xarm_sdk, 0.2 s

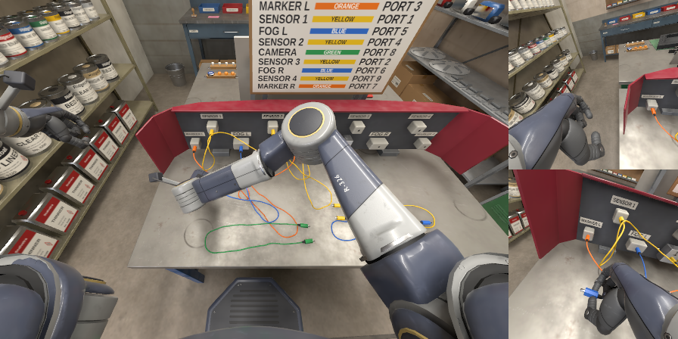R 451 219 876, 8 37 -93, 98 -22 0, 2, tips 18 34 106, 18 58 108, 6 45 62, -10 43 56, -22 42 51. L 473 447 1104, 19 -33 -93, -87 -50 0, 15, tips 18 -26 106, 17 -69 107, 6 -44 74, -10 -41 66, -22 -40 59. Base. Head 0 52. Camera 108 3 1435, 61 0 -79, 0 -100 0
right.set_servo_cartesian([450.7, 218.6, 875.7, -179.8, -22.1, 77.4])
right.set_gripper_position(20)
right.move_thumb(17.9, 34.2, 105.6)
right.move_index(18.3, 58.1, 107.8)
right.move_middle(6.4, 44.8, 62.3)
right.move_ring(-10.3, 42.8, 55.6)
right.move_little(-21.8, 41.9, 50.6)
left.set_servo_cartesian([472.9, 446.9, 1103.6, -180.0, -22.1, -60.0])
left.set_gripper_position(135)
left.move_thumb(17.6, -25.8, 106.0)
left.move_index(17.3, -68.6, 107.5)
left.move_middle(6.3, -43.5, 74.3)
left.move_ring(-9.9, -40.6, 66.1)
left.move_little(-21.6, -39.5, 59.3)
base.move(0.0, 0.0, 0.0)
head.move(-0.1, 52.0)

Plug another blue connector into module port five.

right.set_servo_cartesian([451.6, 211.6, 876.9, -179.3, -21.9, 76.2])
right.set_gripper_position(0)
right.move_thumb(18.7, 42.8, 101.1)
right.move_index(20.3, 48.1, 102.6)
right.move_middle(6.4, 44.3, 62.7)
right.move_ring(-10.6, 43.4, 55.4)
right.move_little(-21.1, 41.7, 50.9)
left.set_servo_cartesian([473.0, 447.0, 1103.4, -179.9, -22.1, -60.0])
left.move_index(17.2, -69.3, 107.6)
left.move_middle(6.3, -43.5, 74.4)
left.move_ring(-10.0, -40.7, 65.5)
left.move_little(-21.2, -39.6, 59.1)
base.move(-0.1, 0.0, 0.0)
head.move(-0.3, 52.0)
